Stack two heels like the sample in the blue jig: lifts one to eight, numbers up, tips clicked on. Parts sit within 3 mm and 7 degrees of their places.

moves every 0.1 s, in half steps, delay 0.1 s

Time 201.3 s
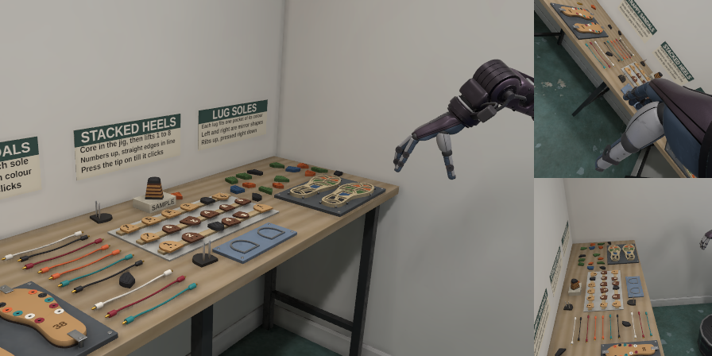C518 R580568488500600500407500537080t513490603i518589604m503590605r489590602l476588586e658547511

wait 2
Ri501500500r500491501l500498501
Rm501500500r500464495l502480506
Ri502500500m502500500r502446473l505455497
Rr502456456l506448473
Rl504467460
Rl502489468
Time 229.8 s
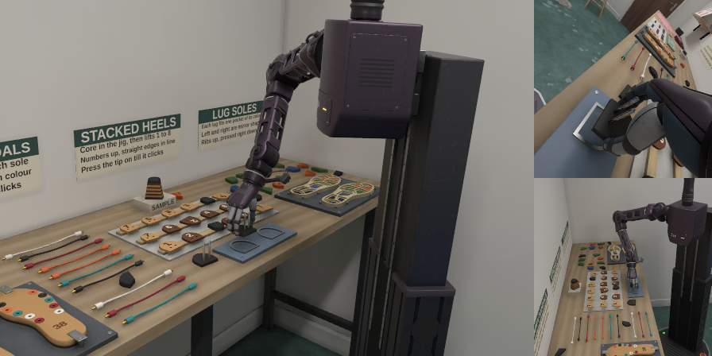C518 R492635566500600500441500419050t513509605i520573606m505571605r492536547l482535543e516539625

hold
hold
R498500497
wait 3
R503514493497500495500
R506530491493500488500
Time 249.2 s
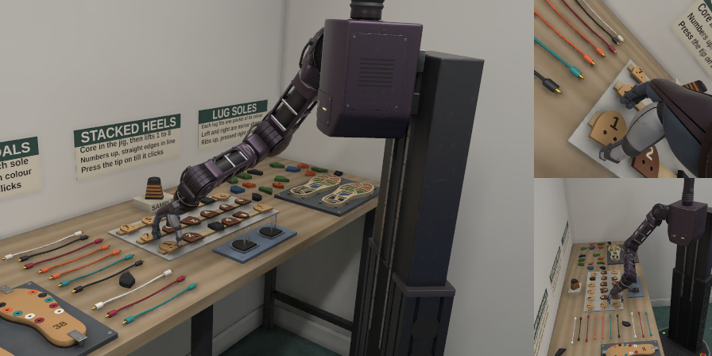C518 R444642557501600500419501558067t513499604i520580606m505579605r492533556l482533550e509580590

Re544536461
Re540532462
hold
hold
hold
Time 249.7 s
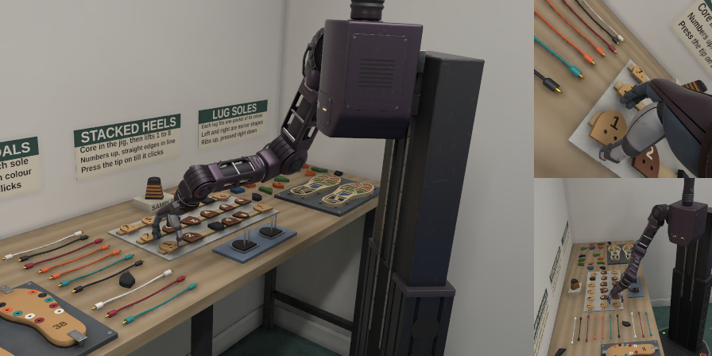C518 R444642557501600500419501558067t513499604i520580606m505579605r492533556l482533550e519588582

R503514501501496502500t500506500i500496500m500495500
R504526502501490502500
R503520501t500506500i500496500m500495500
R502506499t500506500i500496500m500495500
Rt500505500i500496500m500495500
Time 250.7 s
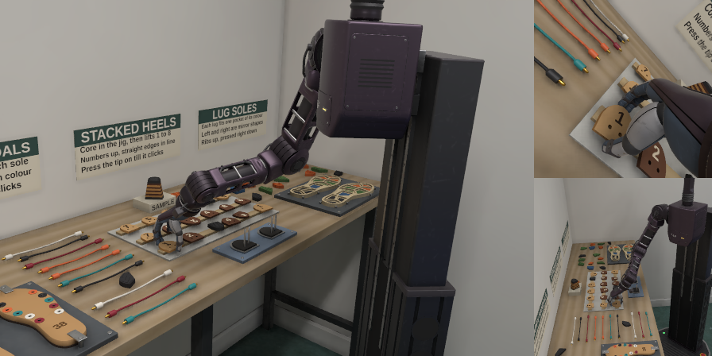C518 R445645557500600500416500554052t513506605i520571606m505572605r492533556l482533550e520588583

Rt501514498i500497500m500494499l501500498
Ri499494500m500493499r500500497
R501490497t501512499i499493500m500492499l501500498
R504478500i499492500r500500498l501500498
R523466503t500512499i499493500r500500498
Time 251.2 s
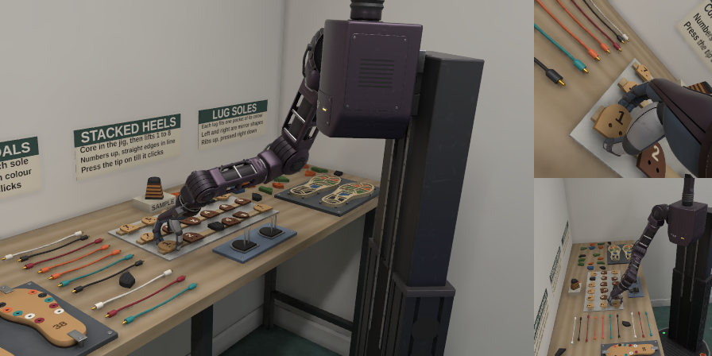C518 R445644557500600500416500554049t513510604i520572605m505571605r492533553l483533548e520588583

R548460506500502500500r500500498l500500498
R572464507e584516495
R586470510499502498500r500500498l500500498e624530457
R597472516500504500500e635524448
R597472516r500500498l500500498e623508460
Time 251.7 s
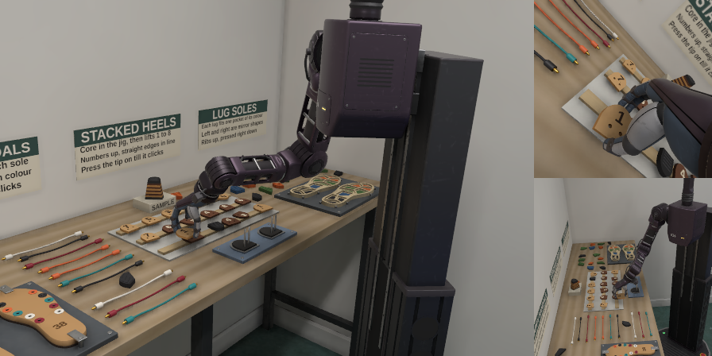C518 R458636559500600499417500555049t513509604i520571605m505570605r492533551l482533546e536591582

R594476515502504499500e617496461
R592480516502504499500e612486457
R588490514502504499500e601476473
R577498511502504499500r500501499l500501499
R554504507
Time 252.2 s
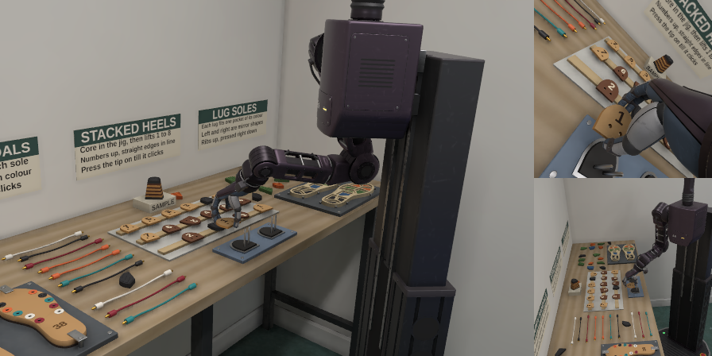C518 R484630563500600500418500558049t513509604i520571605m505570605r492533549l482533544e567589573

R531504504
R512502500
Rr499501499l500501500
hold
hold
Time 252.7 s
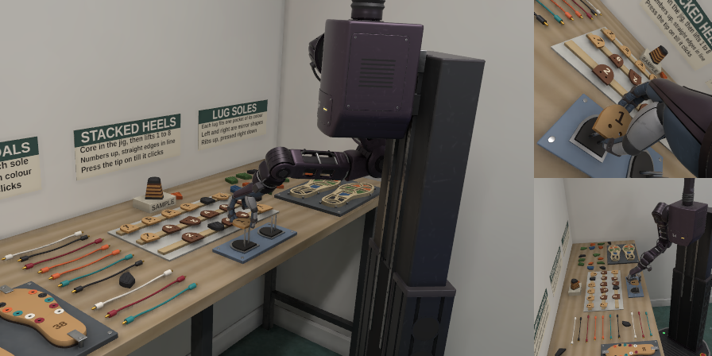C518 R492630565500600500419500559049t513509604i520571605m505570605r492534548l482534543e575585573

hold
Rr500501500
R499502498
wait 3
R500502500
R503504498
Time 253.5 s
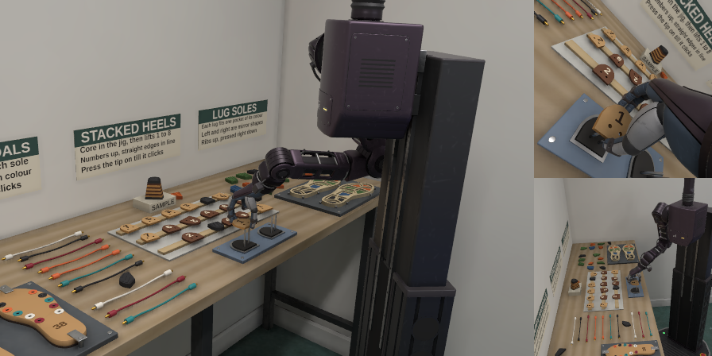C518 R492630565500600500419500559049t513509604i520571605m505570605r491536547l482535543e575585573

R503506498
R503510498
R502512499
R499512498
R499510498
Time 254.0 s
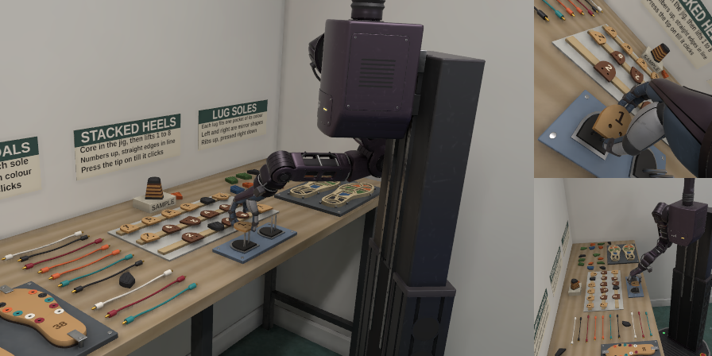C518 R493633565500600500419500559049t513509604i520571605m505570605r491536547l482535543e576585573

R499512498
R499512498
R498510497
R499510498
R499512498
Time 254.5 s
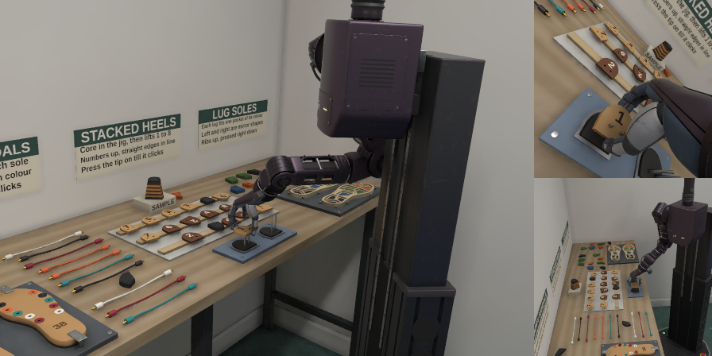C518 R493636565500600500419500559049t513509604i520571605m505570605r491536547l482535543e576585573

R499512498
R498512497
R499510498e496500509
R499510498e493498516
R499512498e494498513
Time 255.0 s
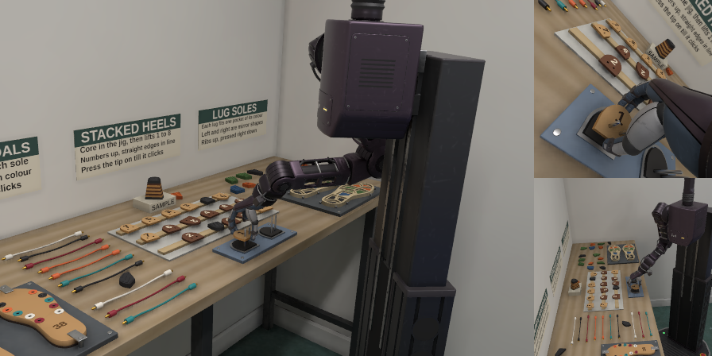C518 R493639565500600500419500559049t513509604i520571605m505570605r491536547l482535543e576585573

R499512498
R499510498
R498510497
R498512497
R499512498e495500510
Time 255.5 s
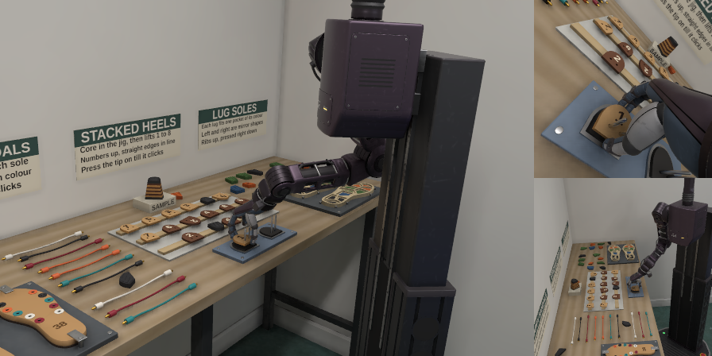C518 R493642565500600500419500559049t513509604i520571605m505570605r491536547l482535543e575585574

R500512500e495500515
R500510500
R499506498
hold
hold
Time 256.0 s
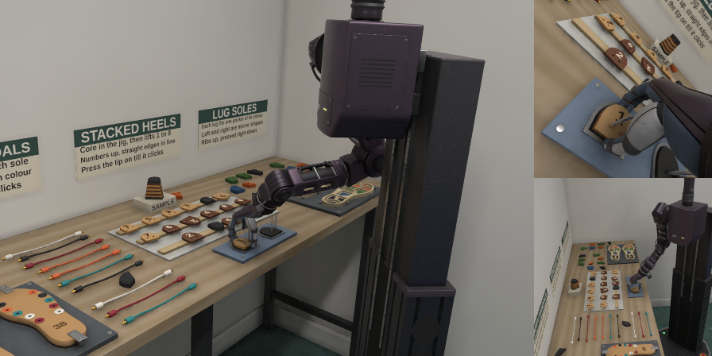C518 R493644565500600500419500559049t513509604i520571605m505570605r491536547l482535543e574585575

Rt500510499i500496500m500495499
Rt500503500i500499500m500498500
Rt500499500i500501500m500501500
Rt500497500i500503500m500503500
Rt500495500i500505500m500505500
Rt500490500i500509500m500510500r500500501l500500501
Rt500492500i500505500m500510500r500499505l500498504
Rt500496500m500507500l500499503
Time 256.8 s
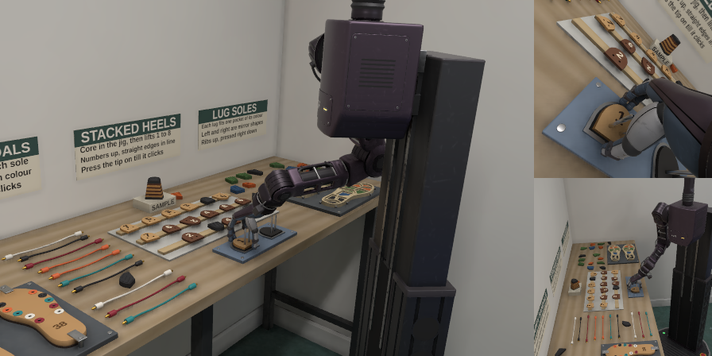C518 R493644565500600500419500559065t513501605i520579606m505578605r491535548l481535544e574585575

Rm501500500r500499503l501498503
Rm500498500r500500502l501499503
R499498498m500497500
R499488498r500500502
R499472498l500500501
R499444498r500500502l500500501
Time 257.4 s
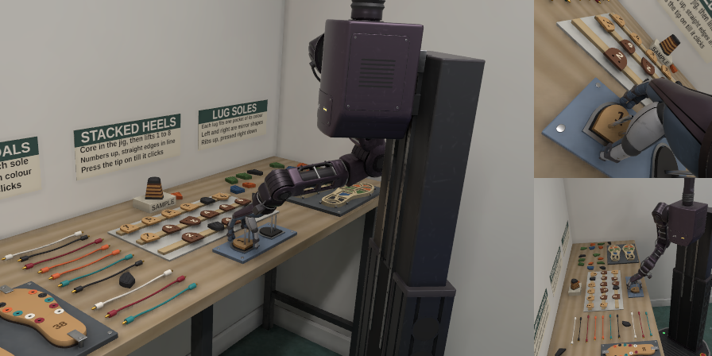C518 R493643565500600500419500559067t513499605i520579606m505580605r492534554l482532549e574585576

R500424504e515492493
R505442539500502500500e521484511
R511474580500504500500r500499501
R513498602500506500500
R514512607500508500500
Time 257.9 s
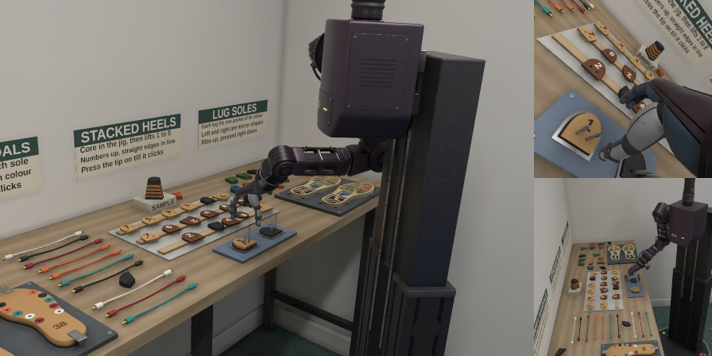C518 R494630574500600500420500560067t513499605i520579606m505579605r492534555l482532550e578581580

R515520605500508500500
R516520603502506499500e508460556
R516520603503506501500e502460553
R515522605501508502500
R515522605500508500500
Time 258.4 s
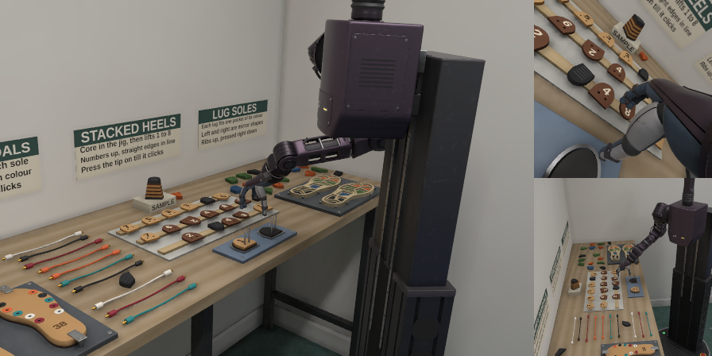C518 R498635602500600500424500565067t513499605i520579606m505579605r492533556l482532550e581570595

R514522604502506499500
R513520598502506499500
R513518586500506500500
R510514562
R505508539503504501500
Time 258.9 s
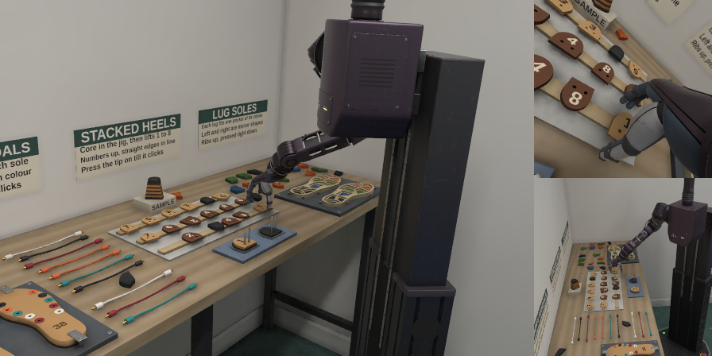C518 R503641629500600499428501569067t513499605i520579606m505579605r492533556l482532550e578563605

R501502516
hold
hold
hold
R501514497500498500500t500505500i500496500m500495500
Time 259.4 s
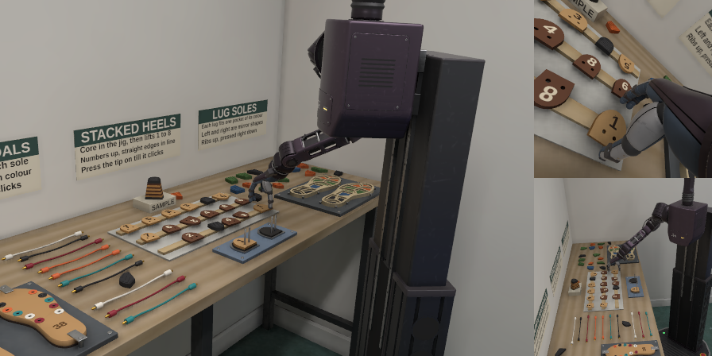C518 R503642635500600500429500570067t513499605i520579606m505579605r492533556l482532550e577563606

R501526497500496500500
R501520497i500496500m500495500
Rt500504500i500496500m500495500
R499500498t500505500i500496500m500495500
R499500498i500496500m500495500e495494510
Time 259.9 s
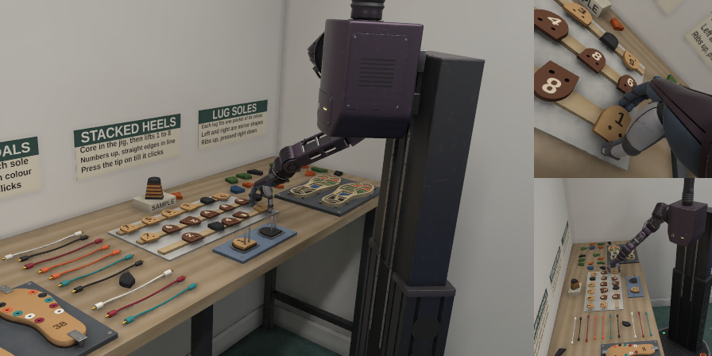C518 R504646635499600500428500569055t513505605i520574605m505572605r492533556l482532550e576565605

Rt500504500i500496500m500495500e495494510
Rt500499500i500496500m501500500
Rt500501500i500500499m500499500
Rt500506500i500499500m500497500r500500499
Rt500512499i500497500m499495499r500500497l501501498
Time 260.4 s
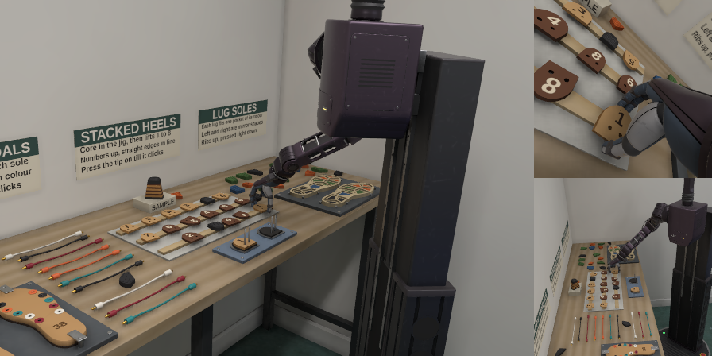C518 R504646635499600500428500569052t513506605i520571605m506570605r492533556l482532550e575564606

R499498498t501514499i499495500m500494499
R499490498t501512499i499494500
R499478494t501513499i499493500m500492499r500500498l500500498
R501466476499498498500r500500498
R504460453500496500500r500500498l500500498
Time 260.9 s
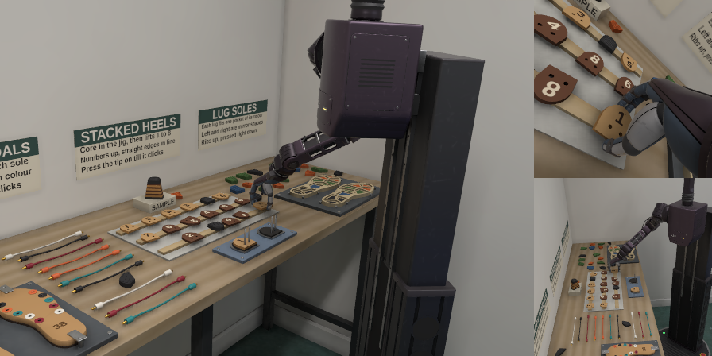C518 R504643634500600500428500569049t513508604i520570605m505570605r492533552l482533547e576563607

R507462430500494500500t500513499r500500498l500500498
R509468415500492500500
R511472407500492500500r500500498l500501498
R511472407500492500500
R511474407500492500500
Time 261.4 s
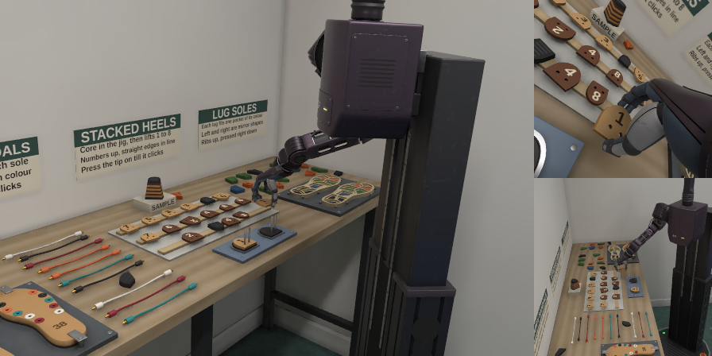C518 R506633614500600500424500564049t513508604i520570606m505569605r492533550l482534544e586561600

R509478408500492500500r500501499l500501499e522508463
R508490413499494498500e517512463
R508500425499494498500e514516461
R504504446e509514469
R502502466500498500500r500501499e506508482
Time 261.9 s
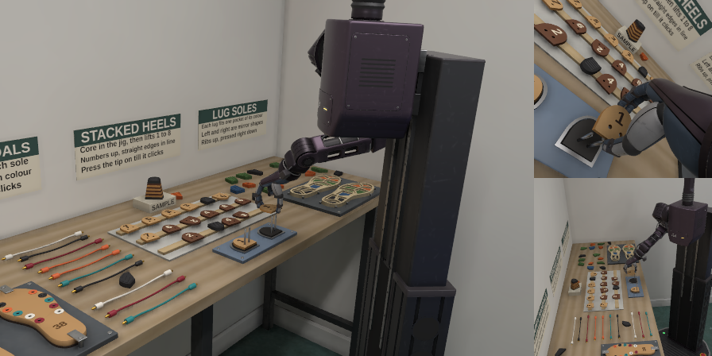C518 R509630592500600500420500560049t513508604i520570606m505569605r492534548l482535543e592565589

R499502484
hold
R499500498
hold
Rr499501499
R501504497
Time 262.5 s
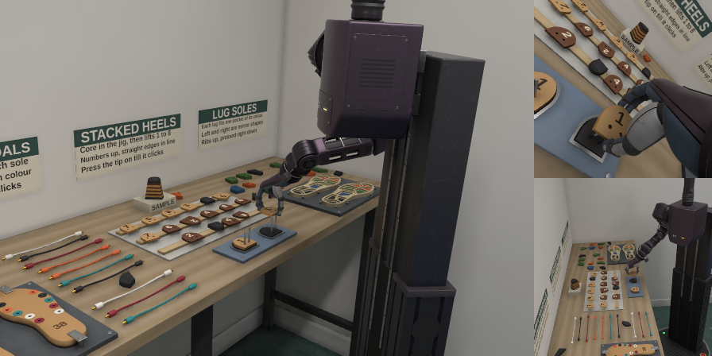C518 R510630589500600500419500559049t513508604i520570606m505569605r492535547l482535543e592566586

R503506498
R503510498
R501510497
R498510497
R498512497
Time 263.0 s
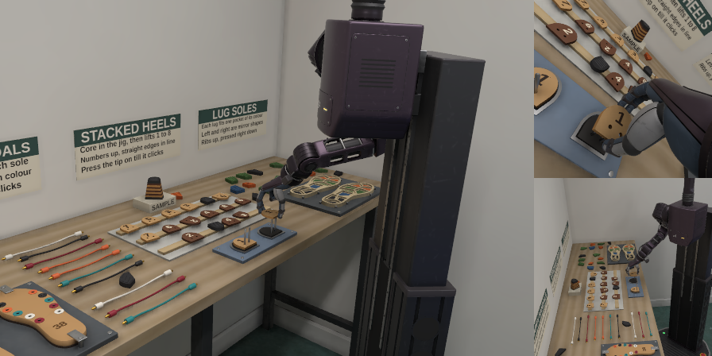C518 R510632589500600500420500559049t513508604i520570606m505569605r491536547l482535543e593566585

R499512498
R497510499
R497510499
R498512497
R498512497
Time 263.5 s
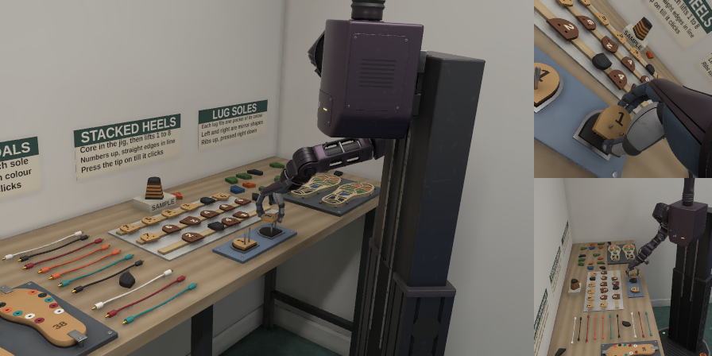C518 R510636589500600500419500559049t513508604i520570606m505569605r491536547l482535543e592568584

R499512498
R499510498
R499510498
R499512498
R499512498
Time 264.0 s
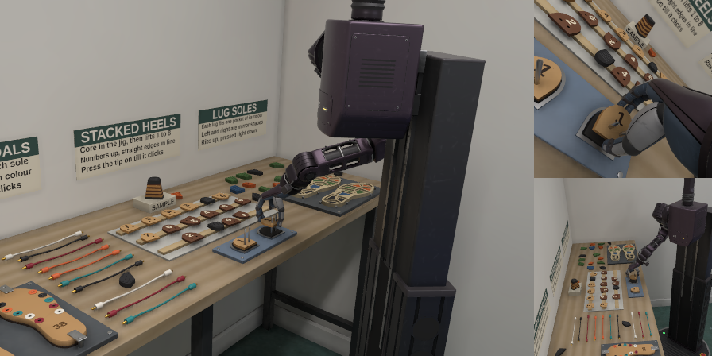C518 R510639589500600500420500559049t513508604i520570606m505569605r491536547l482535543e591569583

R498510497
R498510497
R499510498
R499510498
R499512498
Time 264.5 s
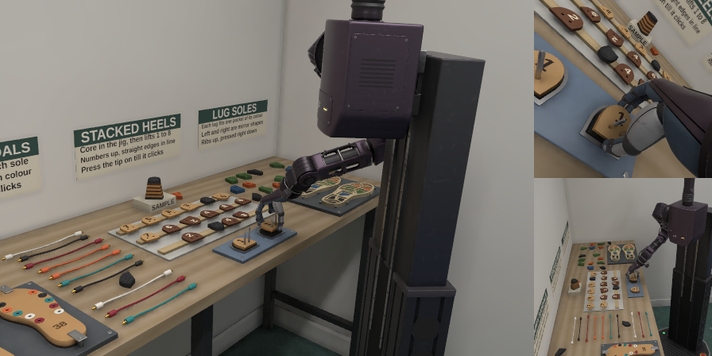C518 R510642589500600500419500559049t513508604i520570606m505569605r491536547l482535543e591570582

R499512498
R497510499
R497508499
R498506497
hold
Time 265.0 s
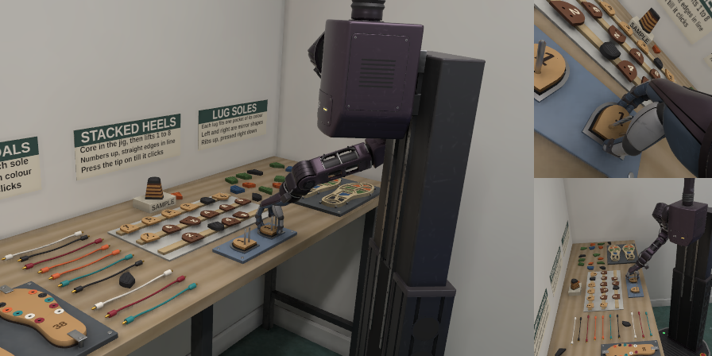C518 R510644589500600500419500559049t513508604i520570606m505569605r491536547l482535543e590571581

hold
R499500498
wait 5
Rt500507500i500497500m500496500
Rt500499500i500499500m500499500
Rt500498500i500502500m500502500
Rt500496500i500505500m500505500
Rt500493500i500509500m500510500r500500501l500500501
Rm500511500r501497503l500500503
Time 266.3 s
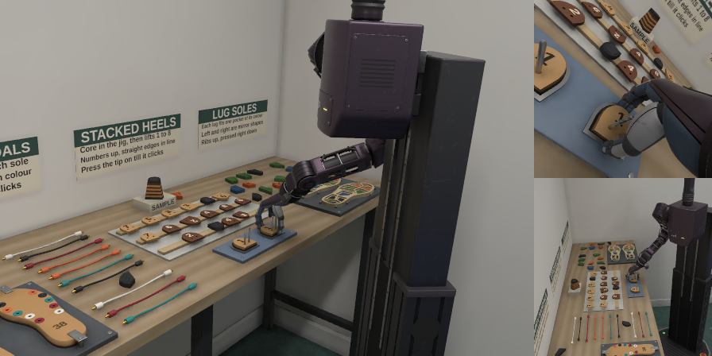C518 R510644589500600500420500559055t513505605i520573606m505572605r491536547l482535543e590571581

Rt500496500m500509500r500498505l500499503
Rt500499500i500501500m500502500r500499503l501498505
Rm500498500r500500502
Rr500500502l500500502
R499492498l500500501
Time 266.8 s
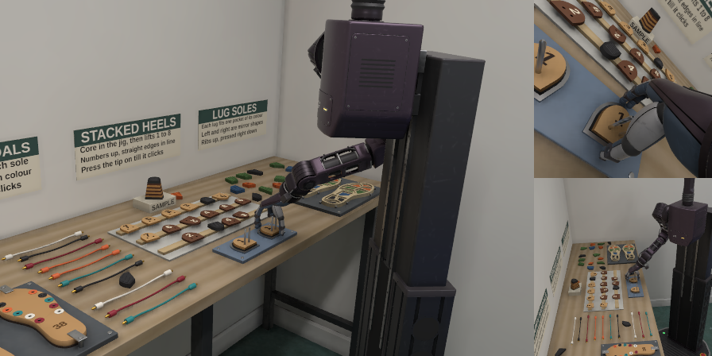C518 R510644589500600500420500559068t513499605i520579606m505581606r491534551l482533548e590572581

R499480498r500500502l500500501
R499460498r500500502
R498434497
R478432490r500500502
R440456478l501500501
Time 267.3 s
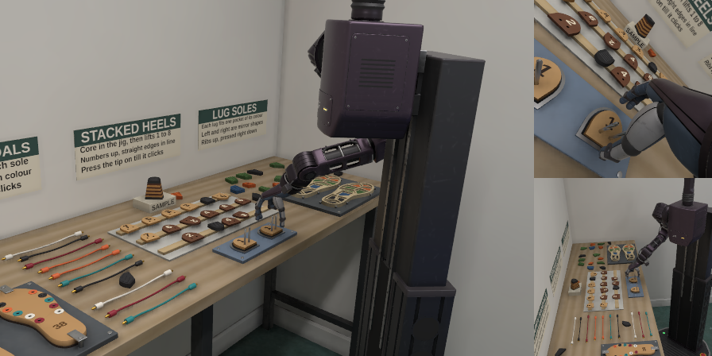C518 R510636589500600500420500559067t513499605i520579606m505579606r492534554l482533549e592568583

R410486471500502500500e426562506
R397506467500504500500e410572494
R397518467
R399524466500502500500
R402528466500502500500
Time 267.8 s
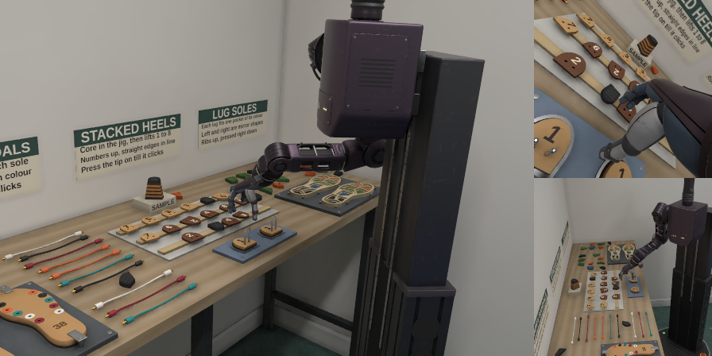C518 R489632583500600500421500561067t513499605i520579606m505579606r492534556l482533550e574582583

R402528466500504500500
R405528467
R411524470500502500500e412522474
R429520476
R453512484
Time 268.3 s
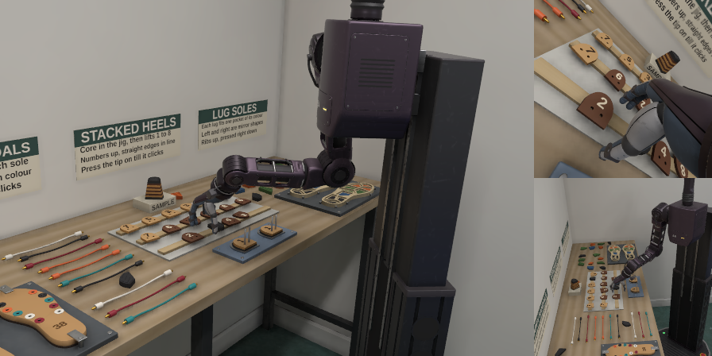C518 R463640574500600500422500563067t513499605i520579606m505579606r492534556l482533550e548593574

R476506491
R492502495
hold
hold
R499500498500502500500
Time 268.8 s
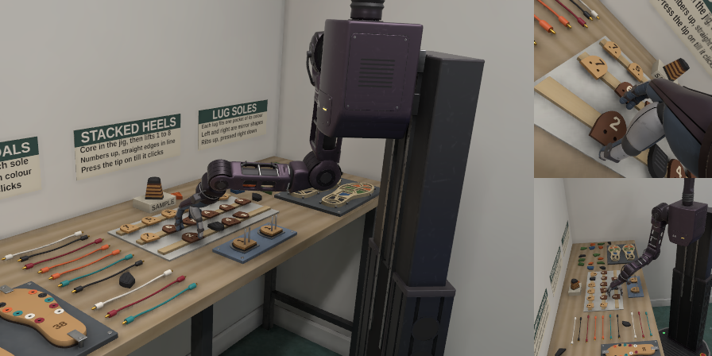C518 R456642572500600500422500563067t513499605i520579606m505579606r492534556l482533550e541594571

hold
hold
R504514500t500505500i500496500m500495500
R504526500500498500500
R502518499
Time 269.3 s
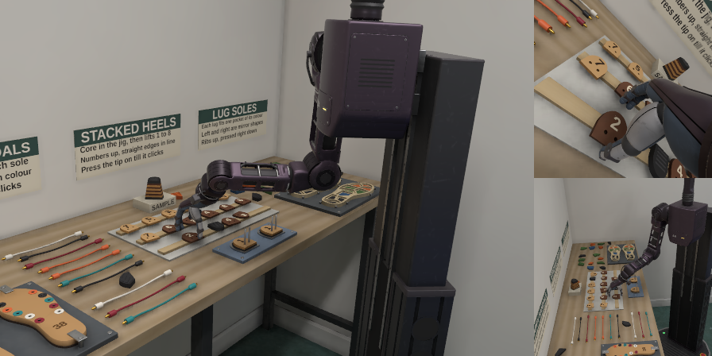C518 R456644572500600500423500564062t513502605i520577606m505577606r492534556l482533550e541594571

R500506500t500504500i500497500m500495500
Rt500504500i500496500m500495500
Rt500504500m500495500
Rt500504500i500496500m501495500
Rt500499500i500496500m501498500
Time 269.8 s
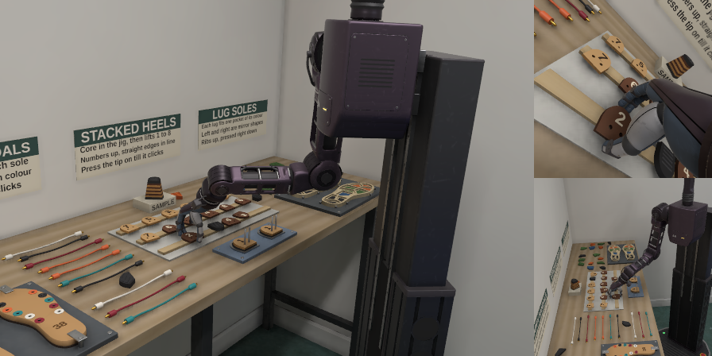C518 R456645573500600500422500563052t513507605i520572606m505570606r492534556l482533550e541594571

R501500497t500499500i500496500m500500499
Ri500496500
Rt500501500i500501500m500499500
R501498497t500507500i500499500m500497500r500500499l500500499
R501488497t500511499i499497499m500494499r500500497l500500498
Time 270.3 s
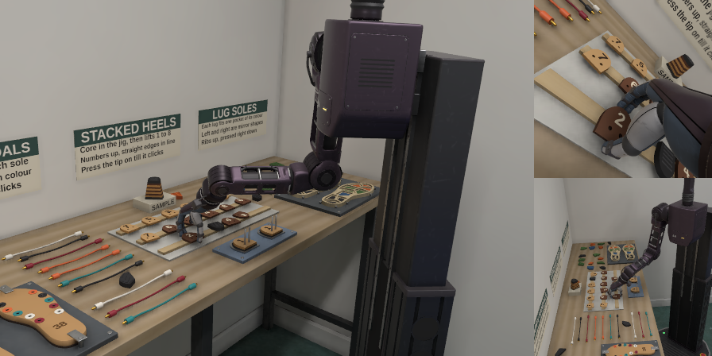C518 R457645573500600500422500563051t513505605i520569606m505570605r492534556l482533550e541594571

R503478498t501513499i499494499m500493499
R520466495l500500498
R543456490500498500500t501512500i500492500m500492499r500500498l501500498
R568456484t500513499r500500498
R583460482500496500500r500500498l500500498e577486511
